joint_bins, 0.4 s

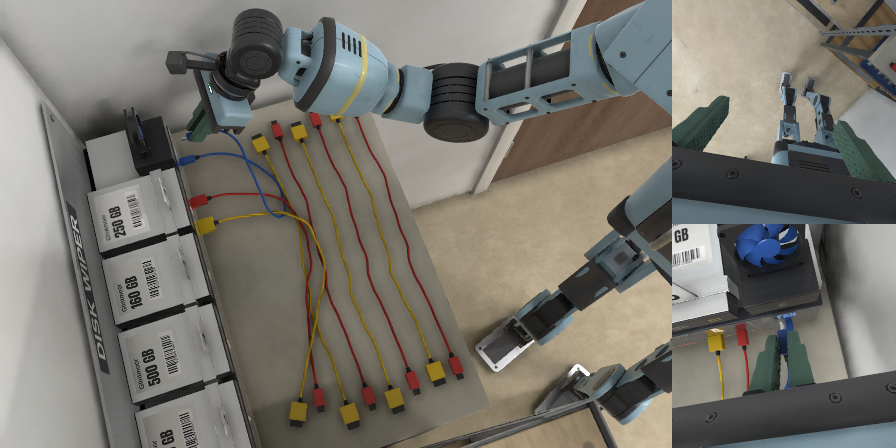R joints 29 30 41 81 19 -84 -21, 435 -690 127, 52 -23 -82, -38 -93 1, 10. L joints 111 50 -74 129 114 -104 83, 293 199 385, 0 0 -100, 0 -100 0, 110. Torso joints 519. Camera 599 -167 1030, -23 -27 -93, -75 66 0

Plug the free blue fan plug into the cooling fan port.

130 129 126 123 128 131 127 0 128 128 128 128 128 128 128 255 128
